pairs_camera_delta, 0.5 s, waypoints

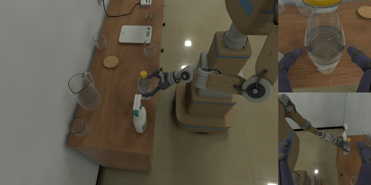R 238 -591 731, -5 97 -24, -98 0 22, 126, tips 0 -74 146, 0 74 147. L 35 -33 951, -77 21 61, 15 -86 48, 88, tips 0 53 146, 0 -52 147. Camera 913, -7 -50 -86

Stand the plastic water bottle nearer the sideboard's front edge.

R: position x=+0 y=+0 z=+0 rotation rx=+0.0 ry=-0.1 rz=+0.0 | L: position x=+61 y=-21 z=-56 grip=+38 thumb thumb_x=+0 thumb_y=+23 thumb_z=+0 index index_x=+0 index_y=-22 index_z=+0
